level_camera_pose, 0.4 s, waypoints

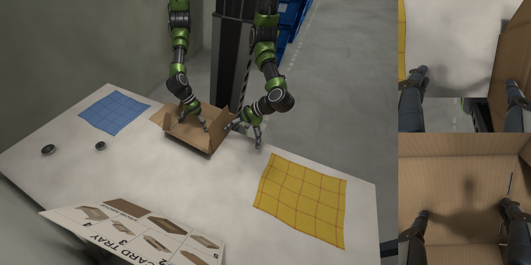R -42 677 641, -1 100 -1, -87 -1 49, 126, tips 0 -75 145, 12 74 147, -12 74 146. L 182 631 517, -17 97 -14, -86 -8 51, 126, tips 0 83 141, 12 -74 147, -12 -74 147. Base. Camera 693, -1 76 66, 100 2 0
R489669410499600499413499549126t500500500i500500500m500500500 L546658379483597486414492551126t500500500i500500500m500500500 B500500500

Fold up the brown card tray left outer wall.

R490671411499600500412500548117t500502501i500497501m500492503 L553658373485597484415495552126t500493503m500501500
